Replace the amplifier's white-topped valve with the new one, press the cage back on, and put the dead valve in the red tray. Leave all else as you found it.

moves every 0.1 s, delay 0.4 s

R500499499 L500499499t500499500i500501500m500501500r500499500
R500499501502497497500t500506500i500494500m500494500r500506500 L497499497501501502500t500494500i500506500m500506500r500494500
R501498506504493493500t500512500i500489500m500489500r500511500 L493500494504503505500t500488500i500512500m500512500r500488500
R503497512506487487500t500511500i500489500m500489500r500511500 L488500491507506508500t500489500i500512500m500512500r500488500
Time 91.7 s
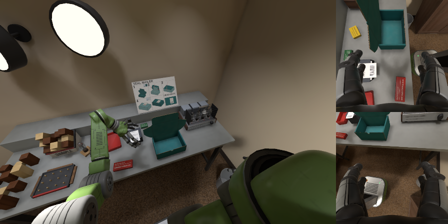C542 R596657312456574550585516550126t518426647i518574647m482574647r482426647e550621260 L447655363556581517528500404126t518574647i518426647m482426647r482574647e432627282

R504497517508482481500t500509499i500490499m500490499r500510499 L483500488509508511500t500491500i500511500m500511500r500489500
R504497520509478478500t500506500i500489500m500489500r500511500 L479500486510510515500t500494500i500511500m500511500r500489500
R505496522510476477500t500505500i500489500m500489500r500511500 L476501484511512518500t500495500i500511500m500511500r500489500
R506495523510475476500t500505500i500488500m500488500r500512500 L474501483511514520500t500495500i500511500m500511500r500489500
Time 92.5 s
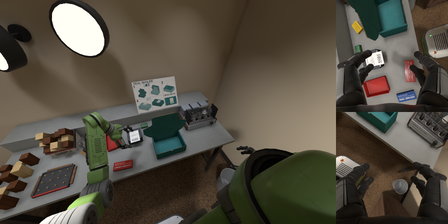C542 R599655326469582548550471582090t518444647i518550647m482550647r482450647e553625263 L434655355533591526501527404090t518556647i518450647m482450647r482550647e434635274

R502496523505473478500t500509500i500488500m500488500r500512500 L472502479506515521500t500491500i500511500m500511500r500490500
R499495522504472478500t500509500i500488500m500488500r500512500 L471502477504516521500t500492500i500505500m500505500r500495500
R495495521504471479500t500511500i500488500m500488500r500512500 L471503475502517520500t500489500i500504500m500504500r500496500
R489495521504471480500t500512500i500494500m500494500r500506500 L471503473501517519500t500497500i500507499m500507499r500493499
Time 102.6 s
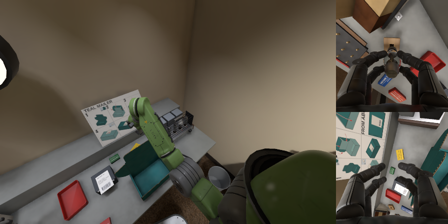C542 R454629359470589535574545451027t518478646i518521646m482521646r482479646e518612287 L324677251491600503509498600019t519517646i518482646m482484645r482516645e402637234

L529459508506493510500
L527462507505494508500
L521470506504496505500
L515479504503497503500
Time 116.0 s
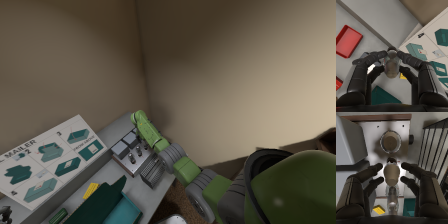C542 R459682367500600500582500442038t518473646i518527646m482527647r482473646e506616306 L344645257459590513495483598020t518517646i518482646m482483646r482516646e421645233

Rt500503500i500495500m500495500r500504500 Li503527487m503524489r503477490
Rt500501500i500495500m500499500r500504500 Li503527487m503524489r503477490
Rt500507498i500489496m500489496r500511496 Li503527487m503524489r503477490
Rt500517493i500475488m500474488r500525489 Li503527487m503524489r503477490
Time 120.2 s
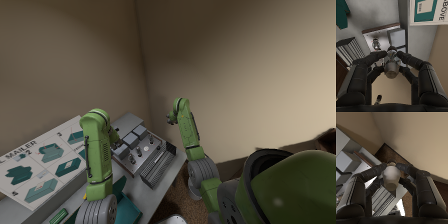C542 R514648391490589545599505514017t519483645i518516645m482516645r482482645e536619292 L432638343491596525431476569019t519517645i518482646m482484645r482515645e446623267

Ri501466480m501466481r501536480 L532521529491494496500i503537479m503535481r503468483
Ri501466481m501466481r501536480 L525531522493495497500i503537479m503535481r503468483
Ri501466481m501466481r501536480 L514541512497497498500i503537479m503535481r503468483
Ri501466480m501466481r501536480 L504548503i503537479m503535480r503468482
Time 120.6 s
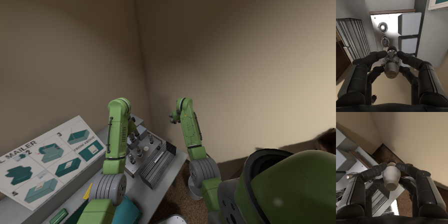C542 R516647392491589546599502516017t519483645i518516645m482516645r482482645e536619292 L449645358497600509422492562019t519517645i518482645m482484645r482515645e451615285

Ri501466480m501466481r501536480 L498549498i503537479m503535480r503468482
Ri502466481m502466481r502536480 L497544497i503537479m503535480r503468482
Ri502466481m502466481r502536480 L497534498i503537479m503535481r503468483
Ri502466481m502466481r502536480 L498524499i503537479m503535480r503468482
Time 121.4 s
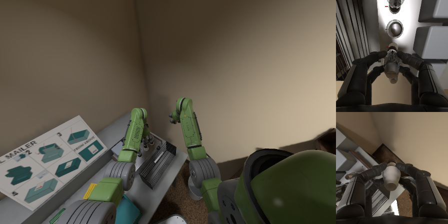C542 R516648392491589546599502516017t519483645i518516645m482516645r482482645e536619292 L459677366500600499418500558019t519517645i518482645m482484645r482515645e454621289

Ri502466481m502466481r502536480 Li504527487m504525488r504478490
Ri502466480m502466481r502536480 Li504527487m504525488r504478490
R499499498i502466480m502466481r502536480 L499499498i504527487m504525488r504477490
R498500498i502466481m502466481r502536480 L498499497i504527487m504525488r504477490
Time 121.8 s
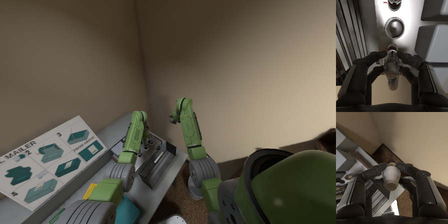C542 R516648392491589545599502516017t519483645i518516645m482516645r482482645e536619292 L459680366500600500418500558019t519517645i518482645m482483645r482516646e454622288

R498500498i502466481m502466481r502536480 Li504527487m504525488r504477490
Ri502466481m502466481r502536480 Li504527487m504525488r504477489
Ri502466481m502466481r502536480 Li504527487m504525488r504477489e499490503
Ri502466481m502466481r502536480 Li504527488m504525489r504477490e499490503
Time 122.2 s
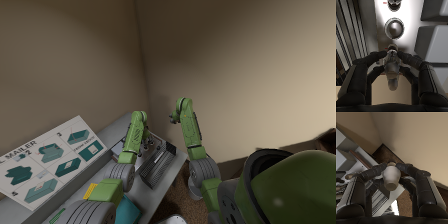C542 R516648392491589546599502516017t519483645i518516645m482516645r482482645e536619292 L458680366500600500419500558019t518518645i518482645m482483646r482516646e454622288

Ri502466481m502466481r502536480 Li504527488m504525489r504477490
Ri502466481m502466481r502536480 Li504527487m504525488r504477489
Ri502466481m502466481r502536480 L499499499i504527487m504525488r504477490
Ri502466481m502466481r502536480 L498500499500500499500i504527487m504525488r504477490
R499499498i502466481m502466481r502536480 L498501500501501498500i504527487m504525488r504477490
Ri502466481m502466481r502536480 L498503500i504527487m504525488r504477490
Ri502466481m502466481r502536480 L499505498i504527487m504525488r504477490
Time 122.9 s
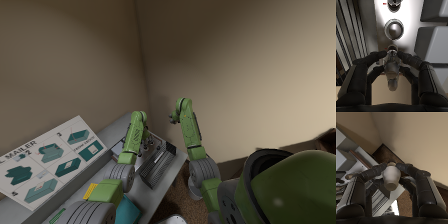C542 R516648392491589546599502516017t519483645i518516645m482516645r482482645e536619292 L458680366500600500419500558020t518517645i518482646m482483646r482516646e454622288

Rt498523489i502466481m502466481r502536480 L499505498i504527487m504525488r504477490
Ri502466481m502466481r502536480 L500506498i504527487m504525488r504477490
Ri502466481m502466481r502536480 L500505498t499479491i504529486m504527487r504475489
Ri502466481m502466481r502536480 Lt499477489i504532484m504530484r504472486
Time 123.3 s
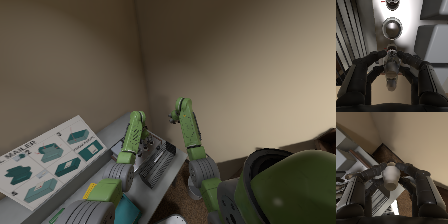C542 R516648392491589546599502516017t519483645i518516645m482516645r482482645e536619292 L458681366502600501419501559020t518517645i518482646m482483646r482516646e453622288

Ri502466481m502466481r502536480 Lt499474487i503535481m503534481r504468483
Ri502466481m502466481r502536480 Lt499473486i503537479m503535480r503467481
Ri502466481m503466481r502536480 Li503536479m503535480r503467481e500506501
Ri503466481m503466481r502536480 L500507497i503536480m503535480r503467482
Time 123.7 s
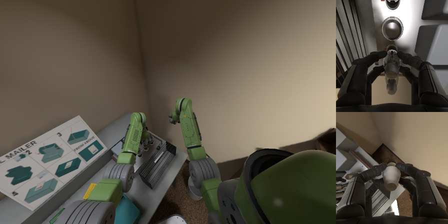C542 R516648392491589546599502516017t519483645i518516645m482516645r482482645e535619292 L458683367502600501419501559019t518517645i518482645m482483646r482516646e453622289

Ri503466481m503466481r502536480 L500511497i503536480m503535480r503467482
Ri503466481m503466481r503536480 L499513497i503536480m503534480r503467482
Ri503466481m503466481r503536480 L499515497i503536480m503534480r503467482
Ri503466481m503466481r503536480 L499514497t500475488r500466480
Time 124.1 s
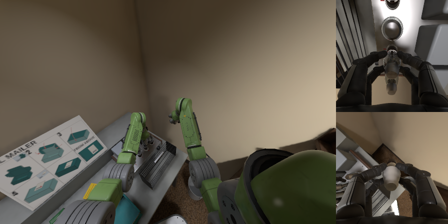C542 R516647392491589545599502516017t519483645i518516645m482516645r482482645e535619293 L458681367502600501419500559019t519517645i518483645m482484645r482516645e453622289

Ri503466481m503466481r503536480
Ri503466481m503466481r503536480 L499506497
Ri503466481m503466481r503536480 L499502497
Ri503466481m503466481r503536480 L499498497
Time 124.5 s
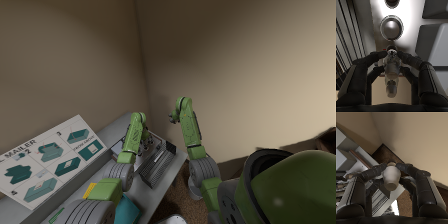C542 R515646392491588546599502516017t519483645i518516645m482516645r482482645e535619294 L457683368501600502419500559018t519517645i518483645m482484645r482516645e453622290

Ri503466480m503466481r503536479 L499495497
R500498497501500500500i503466480m503466481r503536479 L500494498
Ri503466481m503466481r503536480 L500495498
Ri503466481m503466481r503536480
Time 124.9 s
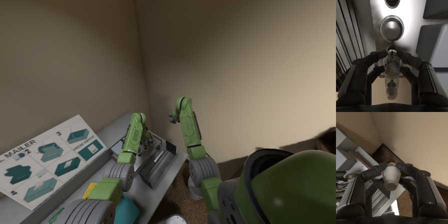C542 R515646392491589545599502516017t519483645i518516645m482516645r482482645e535619293 L458684367502600501419501559017t520516645i518483645m482484645r482516645e453622289

Ri503466481m503466481r503536480
Ri503466481m503466481r503536480 Lt499480491i500529486m500528486r500471485
Ri503466481m503466481r503536480 L500496498t499492497i500512496m500512496r500488496
Ri503466481m503466481r503536480 L499498498t500501500i500500501m500500501r500500501
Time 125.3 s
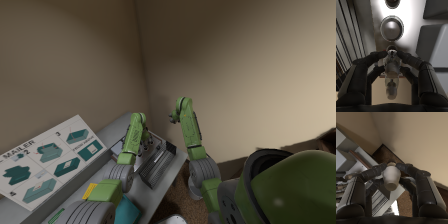C542 R516646391491588546599502516017t519483645i518516645m482516645r482482645e536619291 L458683366502600501419501559017t520516645i518483645m482484645r482516645e453623287

Ri503466480m503466481r503536479 Lt500501500i500499500m500499500r500501500
Ri503466480m503466481r503536479 Lt500501499i500499499m500499499r500501499
Ri503466480m503466481r503536479 Lt500501499i500499499m500499499r500501499
R499499499i503466480m503466481r503536479 L499498498t499504500i500496500m500495500r500506500
Ri503466480m503466481r503536479 L499491498t499510500i500490500m500489500r500512500
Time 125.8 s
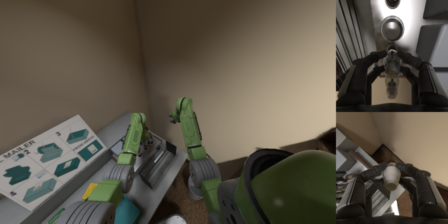C542 R516646391491588546599502516017t519483645i518516645m482516645r482482645e536619291 L458683366502600501419501559020t520518646i518482646m482483646r482517646e453623288

Ri503466480m503466481r503536479 L500482498t498511501i500489501m500488501r500513500
Ri503466480m503466481r503536479 L500471497t499506501i500494501m500493501r500507501
Ri503466480m503466481r503536479 L501462497t499499501i500501501m500501501r500498501
Ri503466480m503466481r503536479 L509463487504500499500t500494500i500504500m500504500
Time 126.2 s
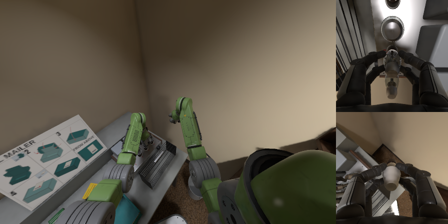C542 R516646392491588546599502516017t519483645i518516645m482516645r482482645e536619292 L458682366502600501419501559029t520522645i518478646m482479646r482521646e453623288

Ri503466480m503466481r503536479 L519471475509500498500t500495500i500505500m500505500r500495500
Ri503466480m503466481r503536479 L526481465511500498500t500495500i500505500m500505500r500494500
Ri503466480m503466481r503536479 L530486461511499498500t500496500i500505500m500505500
Ri503466480m503466481r503536479 L532490460508499498500t500497499i500505499m500505499r500494498
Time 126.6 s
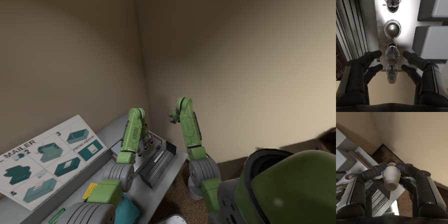C542 R516646392491588546599502516017t519483645i518516645m482516645r482482645e536619292 L458669366502600503419500559042t519529647i518471647m482472647r482529647e454623287

Ri503466480m503466481r503536479 L532491461504500498500t500489497i500516495m500516495r500484495
Ri503466480m503466481r503536479 L530492464t500499499i500503499m500502499r500497499
Ri503466480m503466481r503536479 L527493467498499499500t500494499i500509498m500509498r500491498
Ri503466480m503466481r503536479 L521495474t500505502i500493503m500492503r500508503
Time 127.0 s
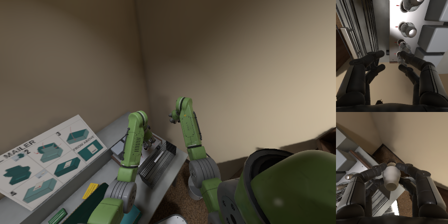C542 R516646392491588546599502516017t519483645i518516645m482516645r482482645e536619292 L470661352505598520418492557030t519523646i518477647m482478646r482523647e458636270

Ri503466480m503466481r503536479 L515496482497500500500r500507502
Ri503466480m503466481r503536479 L508497490i500493502
Ri503466480m503466481r503536479e500501501 L502499495e499494497
Ri503466480m503466481r503536479 Le499496498
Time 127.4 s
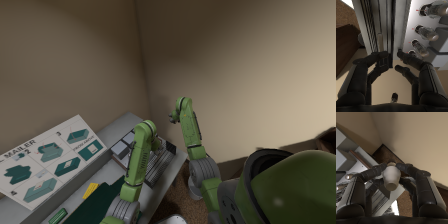C542 R515646392491588546599502516017t519483645i518516645m482516645r482482645e535619293 L483657337506597522418493556015t519517645i518486644m482486644r482514644e461638261

Ri503466480m503466481r503536479 L499500499500500499500
Ri503466480m503466481r503536479
Ri503466480m503466481r503536479
Ri503466480m503466481r503536479
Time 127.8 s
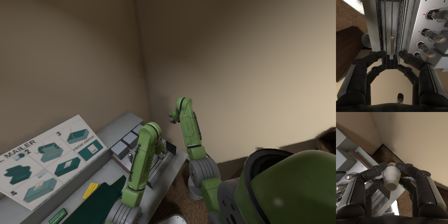C542 R515647392491588546599502516017t519483645i518516645m482516645r482482645e535620293 L486657334506598520418494557027t519521647i518479647m482479647r482521646e462637260

Ri503466480m503466481r503536479 L500504500498500501500
Ri503466480m503466481r503536479 L500510501495500502500
Ri503466480m504466481r503536479 L501516504491500503500
Ri503466480m504466481r503536479 L501521506488500504500
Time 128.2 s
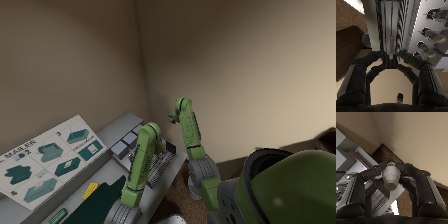C542 R516647392491588546599502516017t519483645i518516645m482516645r482482645e535620293 L486658334507598520418494557027t519522647i518479647m482479647r482521646e462637260

Ri504466480m504466481r503536479 L501526505490500503500
Ri504466480m504466481r503536479 L501528503493500502500t500498500i500502500m500502500r500498500
Ri504466480m504466481r503536479 L500523500t500495500i500505500m500505500r500495500
Ri504466480m504466481r504536479 L500516498i500505500m500505500
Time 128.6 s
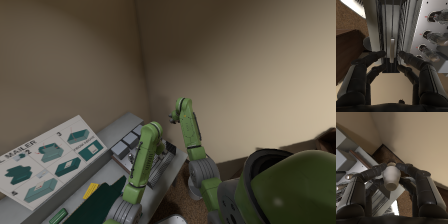C542 R516647392491588546599502516017t519483645i518516645m482516645r482482645e535620293 L486663336503600509418497557027t519522647i518479647m482479647r482521646e463634265

Ri504466480m504466481r504536479 L499508497t500495500i500505500m500505500r500495500
Ri504466480m504466481r504536479 Lt500495500i500505500m500505500r500495500
Ri504466480m504466481r504536479 Lt500495500i500505500m500505500r500495500
Ri504466480m504466481r504536479 Lt500495500i500505500m500505500r500495500
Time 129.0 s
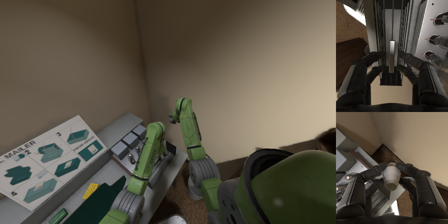C542 R515647392491588546599502516017t519483645i518516645m482516645r482482645e535620292 L486674337500600500418500557021t519518647i518481647m482481647r482519646e464637266

Ri504466480m504466481r504536479 Lt500499499i500502499m500502499r500499499
Ri504466480m504466481r504536479 Lt500489495i500517492m500517492r500484493
Ri504466480m504466481r504536479 Lt500477488i500532481m500533481r500469482
Ri504466480m504466481r504536479 Lt500469481i500542470m500542470r500458471
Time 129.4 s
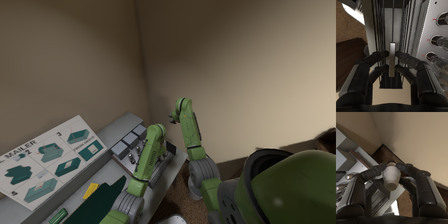C542 R516647392491588546599502516017t519483645i518516645m482516645r482482645e535620293 L486676337500600500418500557011t519513647i518486647m482486647r482514647e464637267

Ri504466480m504466481r504536479 Li500541471m500541471
Ri504466480m504466481r504536479 L500498499500500500500r500460472
Ri504466480m504466481r504536479 L500494499
Ri504466480m504466481r504536479 L500486499501500501500
Ri504466480m504466481r504536479 L499476499503500502500
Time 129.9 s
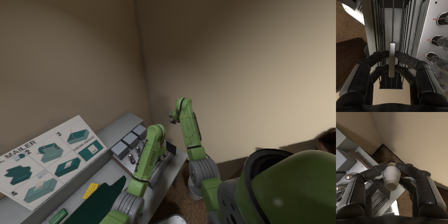C542 R516647392491588546599502516017t519483645i518516645m482516645r482482645e535620292 L486676337500600500418500557007t519511646i518488646m482488646r482511646e464637266

Ri504466480m504466481r504536479 L499463499504500502500
Ri504466480m504466481r504536479 L497455500506500503500
Ri504466480m504466481r504536479 L494451501508500504500
Ri504466480m504466481r504536479 L490451504510500506500
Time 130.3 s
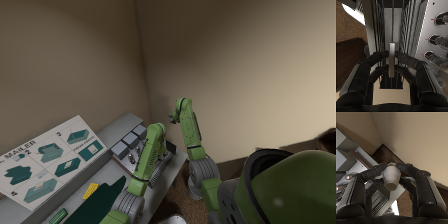C542 R516647392491588546599502516017t519483645i518516645m482516645r482482645e535620292 L486672337499600501418499557007t519511646i518488646m482488646r482511646e464636266

Ri504466480m504466481r504536479 L486452507511500506500
Ri504466480m504466481r504536479 L480457512509500506500
Ri504466480m504466481r504536479 L472465518
Ri504466480m504466481r504536479 L466473523498500502500
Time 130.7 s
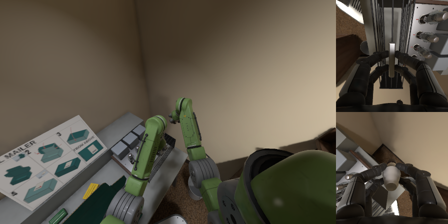C542 R516647392491588546599502516017t519483645i518516645m482516645r482482645e535620292 L484651338493599514419486557007t519511646i518488646m482488646r482511646e465625265

Ri504466480m504466481r504536479 L462481526494499501500
Ri504466480m504466481r504536479 L460491526492499498500
Ri504466480m504466481r504536479 L461501525490500495500
Ri504466480m504466481r504536479 L466515521491500494500
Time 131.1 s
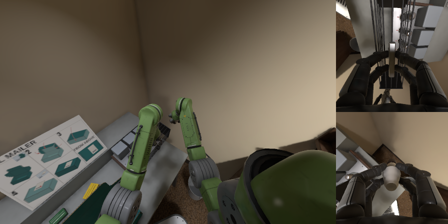C542 R515647392491588546599502516017t519483645i518516645m482516645r482482645e535620293 L472636347488597519420479556007t519511646i518488646m482488646r482511646e463615271

Ri504466480m504466481r504536479 L476530514493500492500
Ri504466480m504466481r504536479 L486540506495500493500
Ri504466480m504466481r504536479 L494539501
Ri504466480m504466481r504536479 L499533498501500499500
